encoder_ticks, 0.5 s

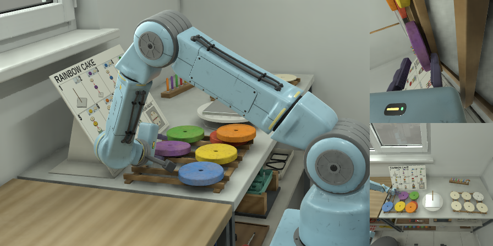R joints 5 55 -8 99 127 -74 -100, 546 -268 29, -18 -89 -42, 7 42 -91, 43. Torso joints 448. Base. Camera -27 976 570, 35 -88 -31, -93 -35 -5
2109,2671,1962,3178,3497,1202,910,43,448,0,0,2048

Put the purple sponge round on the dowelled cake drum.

2058,2712,1905,3168,3505,1119,961,43,448,0,0,2048
